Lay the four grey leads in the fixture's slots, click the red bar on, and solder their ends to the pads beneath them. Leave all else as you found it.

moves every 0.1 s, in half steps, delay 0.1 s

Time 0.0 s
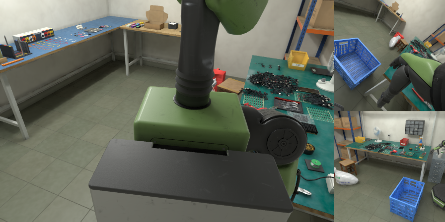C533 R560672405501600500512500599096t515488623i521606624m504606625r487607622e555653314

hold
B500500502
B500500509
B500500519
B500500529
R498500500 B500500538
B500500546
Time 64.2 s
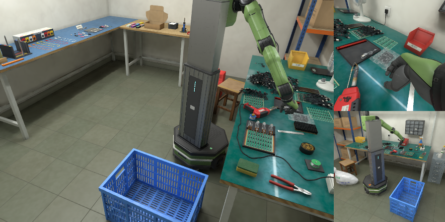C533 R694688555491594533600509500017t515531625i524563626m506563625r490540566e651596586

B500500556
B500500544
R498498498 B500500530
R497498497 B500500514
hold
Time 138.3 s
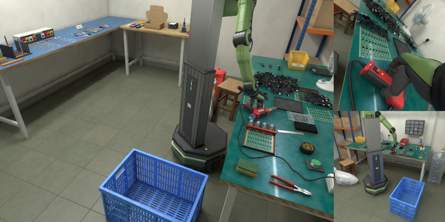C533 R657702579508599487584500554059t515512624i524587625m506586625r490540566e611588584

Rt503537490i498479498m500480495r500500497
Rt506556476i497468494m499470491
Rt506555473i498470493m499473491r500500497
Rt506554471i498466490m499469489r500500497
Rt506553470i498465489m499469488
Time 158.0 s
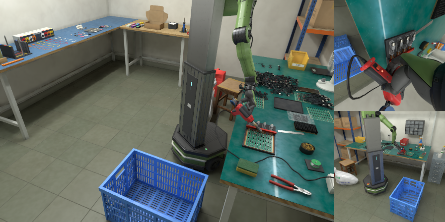C533 R618682541428534439565564458041t519521624i528578625m513577625r490538559e608582580

hold
hold
hold
hold
hold
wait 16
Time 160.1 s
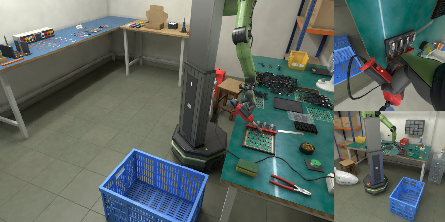C533 R618682541428534440565564458041t519521624i528578625m513577625r490538559e608582580

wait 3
R494480501
R492462502498496498500
R494446501495496497500
R503444505496496493500
R534464517503494485500
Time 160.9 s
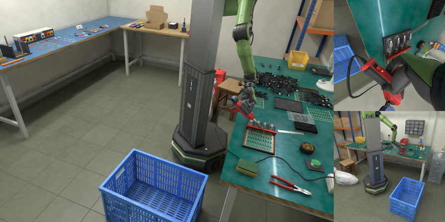C533 R617676541430534438567562459041t519521624i528578625m513577625r490538559e606575576

R566488533510492479500
R582504539516492478500
R581508535518492478500
R577508532520490477500
R575506533520490479500
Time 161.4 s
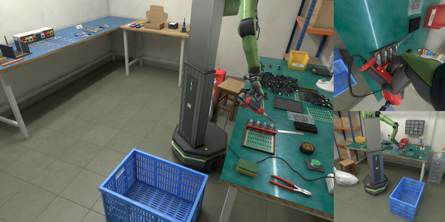C533 R633673548441551438579553469041t519521624i528578625m513577625r490538559e612568571

R573504533520490481500
R571506534522490481500
R565504535523488485500
R563502533524486487500
R560502530522484489500
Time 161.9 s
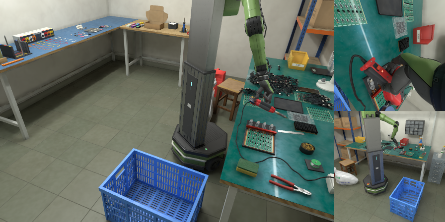C533 R653676556457572445589543486041t519521624i528578625m513577625r490538559e619565568

R557502526523482491500
R555502525523482491500
R548502524523482493500
R537504527525482494500
R524506527525484494500
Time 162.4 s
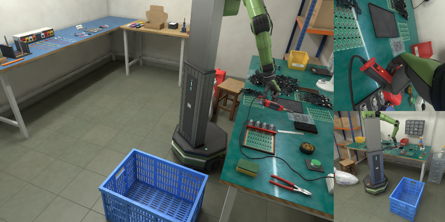C533 R668678564473586456593534509041t519521624i528578625m513577625r490538559e626563566

R512508526524484497500
R506508525524482497500
R496508521522478497500
R494508518520476498500
R489506515520478498500
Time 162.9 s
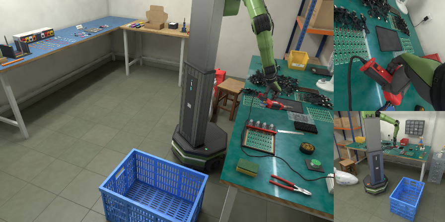C533 R671680571483595473591526532041t518521624i528578625m513577625r490538559e626563566

R485506514521480495500
R475506518523482493500
R464510524525484491500
R450518523524488487500
R441526519519490486500
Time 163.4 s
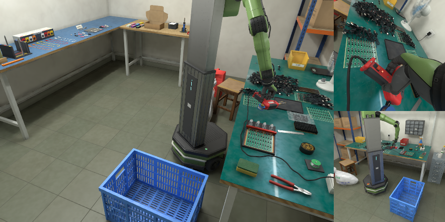C533 R666683576492599491584512552041t518521624i528578625m513577625r490538559e622566567

R451540509505496485500
R469554497491500486500
R487558499485502489500
R501556506486502491500
R506544507490502492500
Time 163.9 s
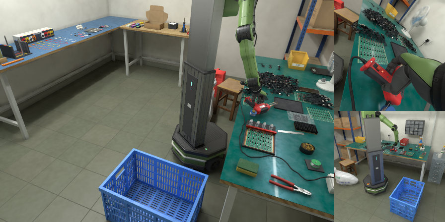C533 R656694578504600493583500556041t518521624i528577625m513577625r490538559e611579577

R503532503492500493500
R500516500495500497500
R500506500
hold
hold
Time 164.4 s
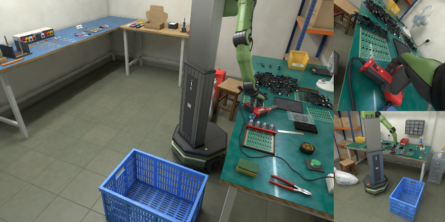C533 R657702579508599488583500555041t518521624i528578625m513577625r490538559e611587583

Rt504546479i496478495m494474491
Rt501517496i499492499m498490498
Rt500499500i500501500m500501500
Rt500498500i500502500m500502500
Rt500499500i500503500m500502500
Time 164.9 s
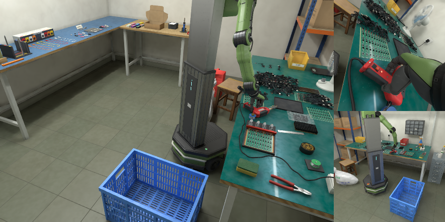C533 R657702579508599488583500555046t518518625i528579625m513579625r490538559e611587583

Rt501501499i500501500m500500499
Rt499492499i497508500m498508500r500501503
Rt498492499i497509500m494509500r500501505
Rt497494500i495507500m493508500
Rt498500500i497499500m494504499r500501504
